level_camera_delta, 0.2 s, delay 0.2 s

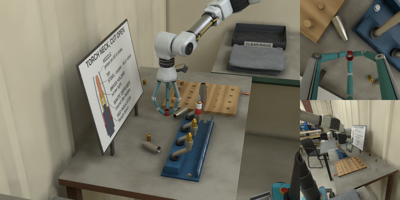R 49 812 1391, 0 100 0, -11 0 -99, 17, tips 0 -15 199, 12 7 199, -13 8 199. Base. Camera 869, -1 48 88, 100 2 0

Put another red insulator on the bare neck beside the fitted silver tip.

R520441433499507499485t500509497i485492494m513493495
